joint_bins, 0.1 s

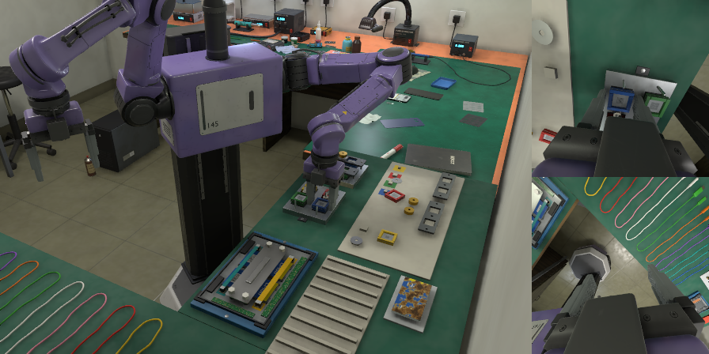R joints 165 -15 -51 105 49 -93 -26, 365 -459 1090, 0 0 -100, 0 -100 0, 94. L joints 105 44 70 120 -58 -91 44, 412 123 838, 0 0 -100, -83 -55 0, 50. Torso joints 655. Base. Camera 1260 -489 1563, -75 40 -53, 47 88 -1

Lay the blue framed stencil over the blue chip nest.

128 128 128 128 128 128 128 255 128 128 128 128 128 128 128 149 128 128 128 128
